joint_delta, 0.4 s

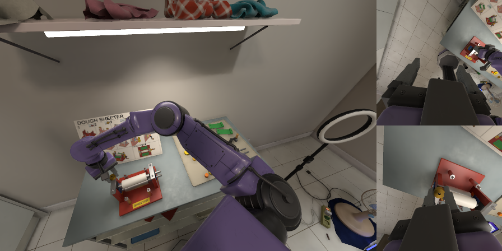R joints 111 -3 48 66 -28 -75 61, 554 20 153, 0 0 -100, 19 -98 0, 26. L joints 154 18 16 67 13 -112 43, 550 301 475, 0 0 -100, 0 -100 0, 94. Torso joints 795. Base. Head -42 42. Camera 112 -56 718, 55 -50 -67, -67 -74 0

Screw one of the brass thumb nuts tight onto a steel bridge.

R556442394502627558978474 L499499500497502497501500 T499 B500500500 E500500
